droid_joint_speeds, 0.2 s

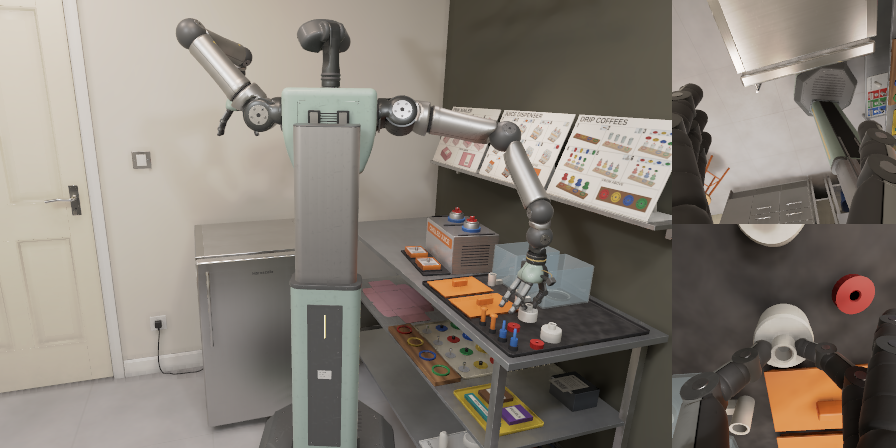R joints -26 84 -103 74 40 7 -12, -132 -663 70, 1 1 -100, -33 94 0, 17, tips 0 -19 145, 23 85 143, 0 16 146, -23 89 140. L joints 0 137 9 120 -69 43 -137, 391 399 565, 0 0 -100, 0 -100 0, 126, tips 0 76 145, 23 -74 147, 0 -74 147, -23 -74 147. Torso joints 936. Base. Camera -1553 -96 728, 96 4 -27, 5 -100 1

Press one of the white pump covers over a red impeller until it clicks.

[-0.13, 0.42, -0.08, 0.49, 0.22, -0.02, -0.10, 0.99, 0.000, 0.000, 0.000, 0.000, 0.000, 0.000, 0.000, 0.000, 0.000, 0.000, 0.000, 0.000, 0.00, 0.00, 0.00, 0.00, 0.00, 0.00, 0.00, 0.00, 0.000, 0.000, 0.000, 0.000, 0.000, 0.000, 0.000, 0.000, 0.000, 0.000, 0.000, 0.000, 0.000, 0.000, 0.000, 0.00]
